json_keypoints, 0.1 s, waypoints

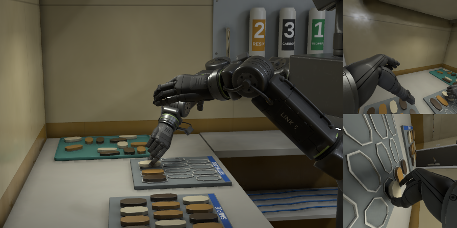R 473 -336 836, 53 -23 -82, 40 92 -1, 20, tips 12 17 105, 12 62 105, 5 38 53, -8 35 47, -18 35 43. L 574 9 1078, -9 -78 -62, -87 36 -33, 81, tips 13 10 103, 18 -89 104, 3 -89 105, -11 -90 102, -24 -88 86. Base. Camera 1124 960 1256, -48 -86 -19, -87 49 0
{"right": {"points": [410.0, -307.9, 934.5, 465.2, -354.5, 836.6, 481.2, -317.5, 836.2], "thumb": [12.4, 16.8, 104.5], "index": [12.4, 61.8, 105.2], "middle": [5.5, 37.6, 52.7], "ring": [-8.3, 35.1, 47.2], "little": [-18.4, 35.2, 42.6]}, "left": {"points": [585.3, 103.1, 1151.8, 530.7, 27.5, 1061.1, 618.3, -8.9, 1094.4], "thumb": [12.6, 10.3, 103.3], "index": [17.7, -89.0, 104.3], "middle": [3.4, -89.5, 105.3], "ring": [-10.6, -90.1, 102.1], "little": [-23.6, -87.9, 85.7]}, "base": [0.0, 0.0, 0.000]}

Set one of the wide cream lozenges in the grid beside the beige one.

{"right": {"points": [408.7, -306.3, 933.0, 467.5, -344.1, 834.6, 477.1, -320.5, 834.6], "thumb": [13.4, 27.0, 102.5], "index": [14.1, 51.2, 103.3], "middle": [5.5, 37.1, 53.3], "ring": [-8.3, 34.8, 47.5], "little": [-18.1, 34.9, 43.4]}, "left": {"points": [585.2, 102.9, 1152.7, 530.6, 27.2, 1062.0, 618.3, -9.2, 1095.4]}, "base": [0.1, 0.0, 0.000]}
